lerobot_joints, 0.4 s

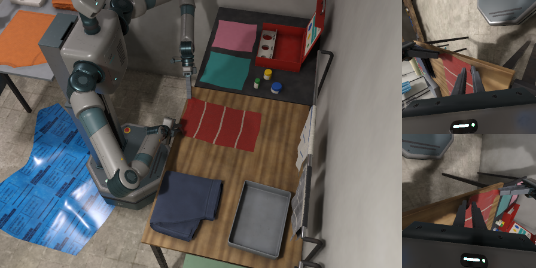R joints 66 50 -113 131 27 -31 -63, 406 -65 834, 18 67 -72, 12 71 69, 16. L joints 71 62 -117 129 44 -20 -84, 413 149 835, 18 -67 -72, -12 71 -69, 16. Torso joints 764. Base. Camera 795 -1082 2436, -14 53 -84, 97 22 -2
{"right_j1.pos": 66.2, "right_j2.pos": 50.5, "right_j3.pos": -113.1, "right_j4.pos": 131.3, "right_j5.pos": 26.8, "right_j6.pos": -30.9, "right_j7.pos": -63.1, "right_grip.pos": 13, "left_j1.pos": 70.7, "left_j2.pos": 61.9, "left_j3.pos": -117.4, "left_j4.pos": 129.0, "left_j5.pos": 43.6, "left_j6.pos": -20.2, "left_j7.pos": -84.0, "left_grip.pos": 12, "t1.pos": 763.8, "forward.pos": 0.0, "left.pos": 0.0, "turn_left.pos": 0.0}

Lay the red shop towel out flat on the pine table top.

{"right_j1.pos": 70.7, "right_j2.pos": 55.1, "right_j3.pos": -115.5, "right_j4.pos": 135.2, "right_j5.pos": 30.1, "right_j6.pos": -29.7, "right_j7.pos": -65.3, "right_grip.pos": 13, "left_j1.pos": 78.8, "left_j2.pos": 66.1, "left_j3.pos": -123.7, "left_j4.pos": 131.8, "left_j5.pos": 50.6, "left_j6.pos": -18.5, "left_j7.pos": -90.0, "left_grip.pos": 12, "t1.pos": 763.8, "forward.pos": 0.2, "left.pos": 0.0, "turn_left.pos": 0.0}
